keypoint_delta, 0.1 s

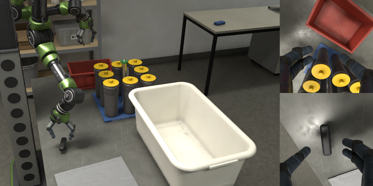R -340 959 1214, 0 100 0, 100 0 5, 64, tips 0 -41 146, 12 40 147, -12 40 147. L -294 705 1817, 0 100 1, 71 0 70, 53, tips 0 36 145, 12 -35 146, -12 -34 146. Base. Camera 1038, 2 50 86, 100 -4 0

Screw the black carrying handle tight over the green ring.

R499523500509500500490500498t500504500i500495500m500495500 L500500500503500503497500497t500500500i500500500m500500500 B500500500
